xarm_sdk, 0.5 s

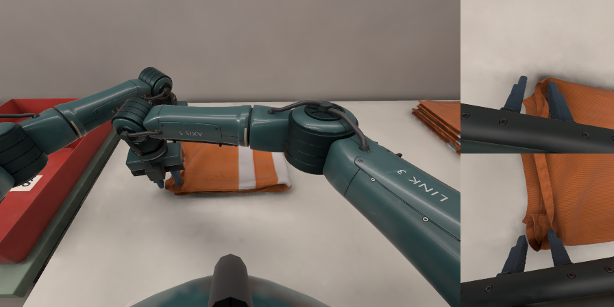R 445 156 836, 14 -5 -99, 12 -99 7, 34. L 656 175 838, 34 -2 -94, 8 -100 5, 34. Base. Head 0 43. Camera 112 0 1246, 73 0 -68, 0 -100 0
right.set_servo_cartesian([445.3, 155.9, 836.5, 176.0, -7.6, 7.6])
right.set_gripper_position(260)
left.set_servo_cartesian([655.6, 174.8, 837.6, 176.8, -19.6, 5.6])
left.set_gripper_position(261)
base.move(0.0, 0.0, 0.0)
head.move(0.1, 43.0)

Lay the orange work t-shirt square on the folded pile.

right.set_servo_cartesian([444.2, 177.7, 843.6, 184.2, -8.7, 6.4])
left.set_servo_cartesian([653.9, 196.6, 845.7, 185.8, -20.2, 2.5])
base.move(-0.1, -0.1, 0.0)
head.move(0.1, 42.9)
